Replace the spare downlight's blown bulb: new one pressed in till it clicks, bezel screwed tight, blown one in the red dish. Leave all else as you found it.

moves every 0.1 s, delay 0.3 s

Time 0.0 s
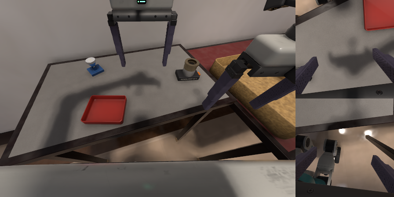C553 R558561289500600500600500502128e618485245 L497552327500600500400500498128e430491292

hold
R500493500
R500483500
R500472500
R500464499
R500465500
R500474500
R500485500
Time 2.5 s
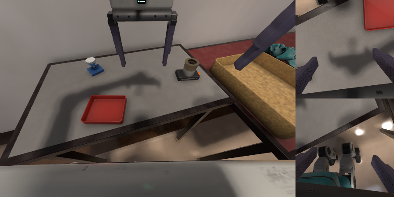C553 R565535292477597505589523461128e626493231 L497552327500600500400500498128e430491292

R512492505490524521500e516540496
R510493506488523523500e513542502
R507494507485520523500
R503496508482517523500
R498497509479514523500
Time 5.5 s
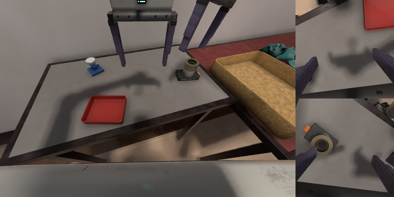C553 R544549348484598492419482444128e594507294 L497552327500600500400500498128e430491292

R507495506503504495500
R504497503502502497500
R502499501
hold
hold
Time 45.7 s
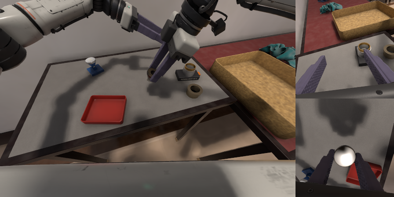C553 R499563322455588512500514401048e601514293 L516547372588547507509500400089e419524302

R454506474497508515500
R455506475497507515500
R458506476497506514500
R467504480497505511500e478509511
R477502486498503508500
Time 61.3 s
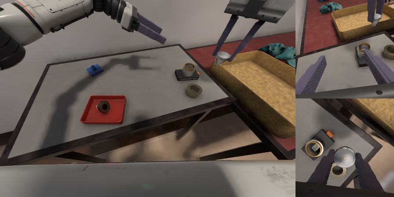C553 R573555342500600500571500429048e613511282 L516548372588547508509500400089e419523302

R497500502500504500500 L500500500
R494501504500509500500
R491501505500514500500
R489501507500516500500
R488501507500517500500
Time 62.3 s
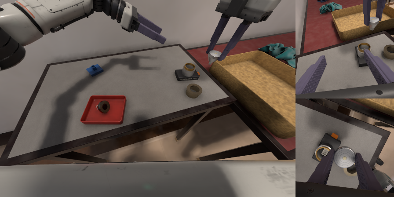C553 R566556346500600500541500409048e606509287 L516548372588547508509500400089e419523302

R488501507500518500500
R488501507500518500500 L500501498500500500505
R488502507501518500500 L504507489
R488502507501518500500 L508515479
R488501508500518501500 L511523469
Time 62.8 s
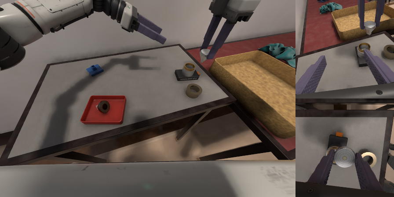C553 R559557350500600500507500400048e600508291 L516548372588547508509500400089e419523302

R488502508500518501500e488495505 L513530465
R491505505500517500500 L516537469
R494506503500516500500 L517540477
R497507503500513500500 L514535487
R499506501500509500500 L510526495
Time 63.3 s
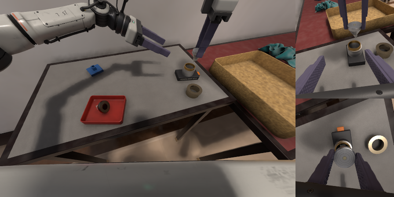C553 R553558354500600500473500404048e594507294 L522559358588547508509500400094e409527299

L505514498
R500500500500501500500
hold
R500500500
hold
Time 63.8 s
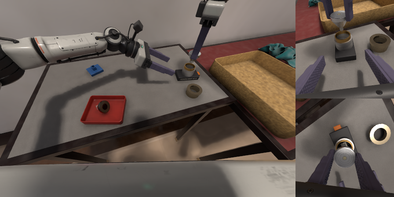C553 R552561355500600500457500410048e594507295 L528573353588547508509500400094e411533300

hold
R500505500 L510510502
R501510500 L522521503
R501515500 L534528503
R500516500 L538528503
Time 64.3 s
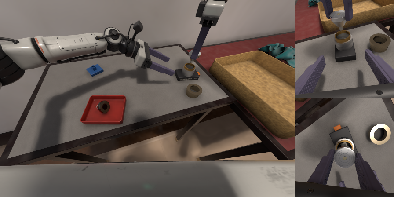C553 R552561355500600500457500410048e594508295 L528573353588547508509500400094e412534301

R500514500 L532522502e530510506
R500509500 L522514502
R500504500 L511506502
hold
hold
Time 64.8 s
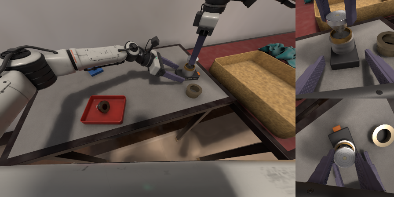C553 R552568355500600500457500410048e595511295 L545586354588547507508500400094e428541304

L499500500500500500460
L500500500500500500460
L500500500500500500460
hold
hold
L500500500500500500478
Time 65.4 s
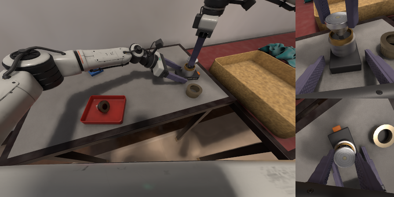C553 R552568355500600500457500410048e596511295 L546587355588547507509500400094e429541304

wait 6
R500501500
R500504500
R500506499
R500506499
R500505500
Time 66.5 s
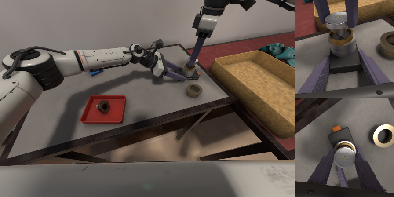C553 R552569355500600500457500410048e596511295 L546587355588547507509500400066e429541304

R500505501
R500505500
R500505500
R500505500
R500505500
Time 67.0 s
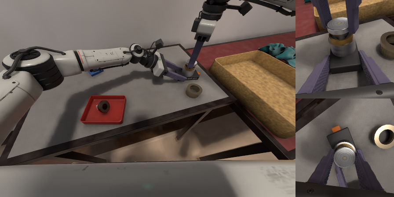C553 R552572355500600500457500410048e596513295 L546587355588547507509500400066e429541304

R500505500
R500500500
hold
hold
hold
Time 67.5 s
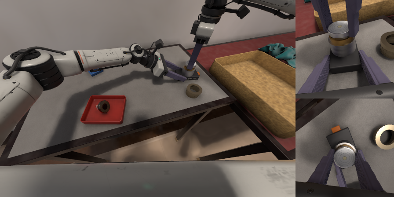C553 R552573355500600500457500410048e597513295 L546587355588547508509500400066e429541305

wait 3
R500502500
R500504500
R500507500
R500509500
R500512500
R500514500
R500516500
R500518500
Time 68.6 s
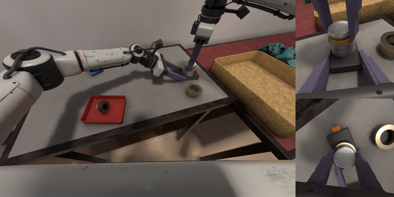C553 R552574355500600500457500410048e597513296 L546587355588547508509500400066e429542305

R500501501 L500501501
hold
R500501500
hold
hold
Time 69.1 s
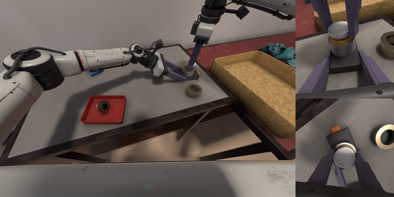C553 R552573355500600500457500410048e596513295 L546587355588547508509500400066e429541304

hold
R500499499
R500498499
hold
hold
hold
R500500500500500500523
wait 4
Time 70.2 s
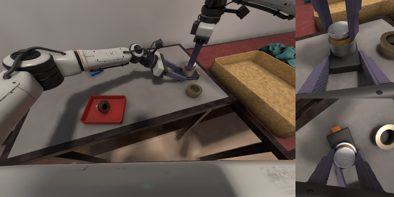C553 R552574355500600500456500410048e597514295 L546587355588547507508500400066e429541305

hold
R500498500
R500489500
R500480498500498500500
R500479489500494500500
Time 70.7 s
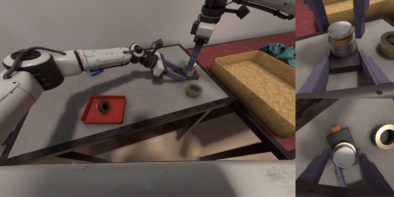C553 R552573355500600500457500410071e597513295 L546587355588547507508500400066e429541305

R501485479500489500512
R501494472500485500500
R501500467500483500500
R500503466499482500500
R500504466499482500500
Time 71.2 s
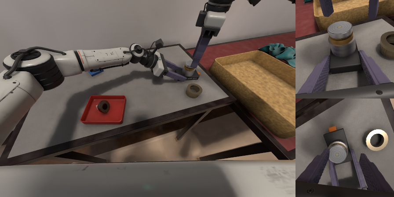C553 R552565347500600500471500404071e601510291 L546587355588547507508500400066e429541305

R501506468499482500500
R501508472499483500500e514501488
R500514479499483500500e510504492
R500519486499483500500
R500520493499487500500
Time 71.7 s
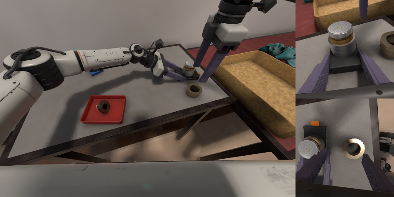C553 R552568329500600501504501400083e611512284 L546587355588547507508500400066e429541305

R500516498499492500500
R500509500500496500500
R500503500500498500500
hold
hold
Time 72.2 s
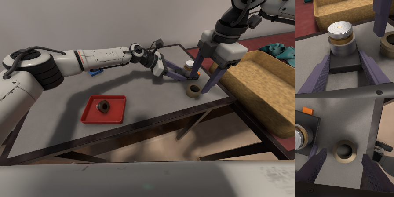C553 R552576325500600500525500403083e614516283 L546587355588547507508500400066e429541305

R500515501
R500528501
R500530500
R499524500
R500514500
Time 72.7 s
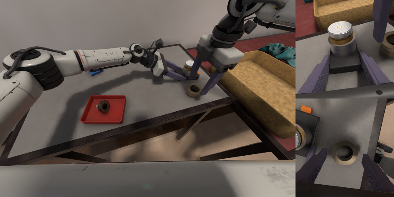C553 R552582325500600500526500403083e614518283 L546587355588547507508500400066e429541305

R500505501
hold
R500500500500500500463
hold
hold
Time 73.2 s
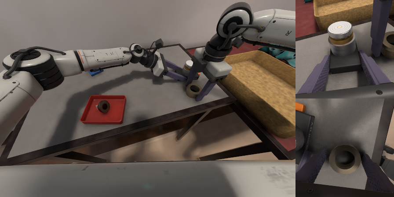C553 R552589325500600500526500403083e614521284 L546587355588547507508500400066e429541305

hold
hold
hold
hold
hold
R500488500500496500500
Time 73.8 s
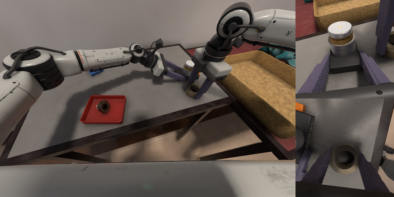C553 R552589325500600500526500403060e615521284 L546587355588547507508500400066e429541305

R500474500500492500500
R500461501500487500500e497482498
R500454502500484500500
R499457508500483500500
R499467517500482500500
R499482531500482499500
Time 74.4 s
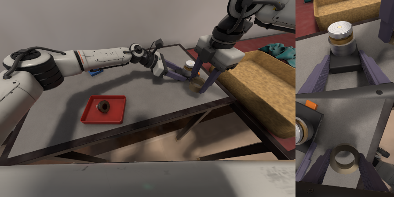C553 R552573326500600500543500410060e614515283 L546587355588547507508500400066e429541305

R499495541500483499500
R499504546500483500500
R500507547501484500500
R500507539501487500500
R500505527501491499500
